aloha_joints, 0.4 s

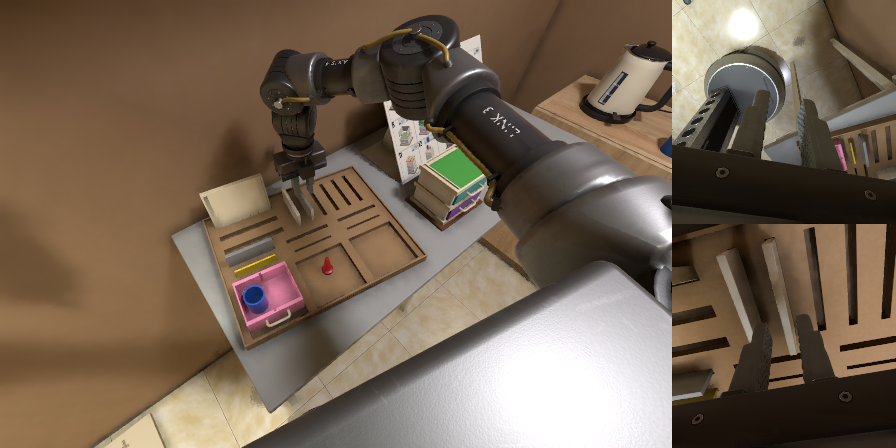R joints 92 12 -113 62 -70 13 138, 633 -181 89, 0 0 -100, 6 -100 0, 23. L joints 151 52 -134 125 -77 32 -147, 399 385 347, 0 0 -100, 87 -50 0, 26. Torso joints 823. Base. Camera 118 -31 641, 55 -26 -79, -42 -91 0
[2.632, 0.906, -2.336, 2.185, -1.351, 0.559, -2.565, 0.23, 1.613, 0.214, -1.981, 1.081, -1.230, 0.223, 2.407, 0.21, 0.823, 0.000, 0.000, 0.000]

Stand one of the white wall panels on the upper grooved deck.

[2.632, 0.906, -2.336, 2.185, -1.351, 0.559, -2.565, 0.23, 1.555, 0.194, -1.994, 1.018, -1.193, 0.207, 2.386, 0.21, 0.823, 0.000, 0.000, 0.000]
